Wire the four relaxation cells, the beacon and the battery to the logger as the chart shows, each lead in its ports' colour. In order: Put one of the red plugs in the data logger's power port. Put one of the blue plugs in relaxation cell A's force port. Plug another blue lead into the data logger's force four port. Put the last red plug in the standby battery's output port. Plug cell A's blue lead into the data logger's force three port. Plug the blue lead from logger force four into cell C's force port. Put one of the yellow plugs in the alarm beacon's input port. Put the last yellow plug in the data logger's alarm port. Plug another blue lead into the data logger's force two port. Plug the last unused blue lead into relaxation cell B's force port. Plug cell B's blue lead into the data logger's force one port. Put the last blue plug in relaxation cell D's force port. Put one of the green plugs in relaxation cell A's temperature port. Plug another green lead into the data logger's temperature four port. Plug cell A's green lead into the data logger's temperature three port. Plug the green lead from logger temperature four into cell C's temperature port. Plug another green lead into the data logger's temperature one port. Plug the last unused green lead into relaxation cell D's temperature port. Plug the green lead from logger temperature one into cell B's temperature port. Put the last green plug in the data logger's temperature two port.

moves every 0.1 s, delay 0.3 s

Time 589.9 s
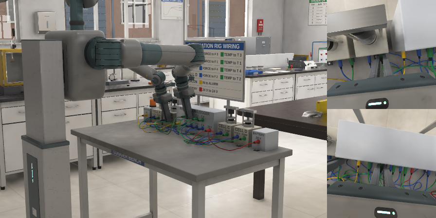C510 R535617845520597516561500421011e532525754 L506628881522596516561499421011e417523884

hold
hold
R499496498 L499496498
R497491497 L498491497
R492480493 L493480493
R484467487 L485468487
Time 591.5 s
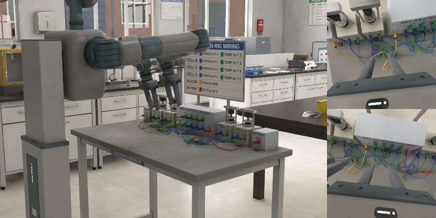C510 R513595829521596517561500421050e537508744 L485606865522596517561500421050e400507889

L495499495
hold
hold
hold
hold
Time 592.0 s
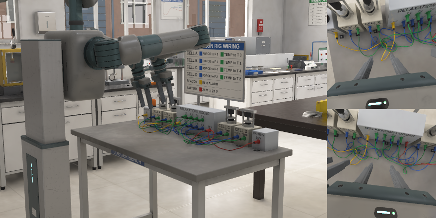C510 R505591822521596516561500421063e537505743 L476603858521596516561500421064e396505890

hold
hold
hold
hold
hold
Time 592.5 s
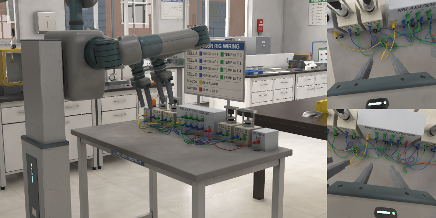C510 R505591822521596516561500421063e537505743 L476603858521596516561500421064e396505890

hold
hold
hold
hold
hold
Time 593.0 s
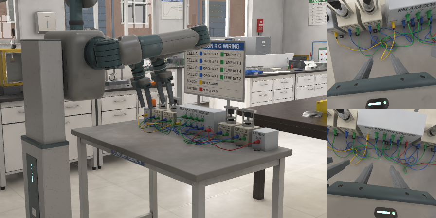C510 R505591822521596516561500421063e537505743 L476603858521596516561500421064e396505890

done
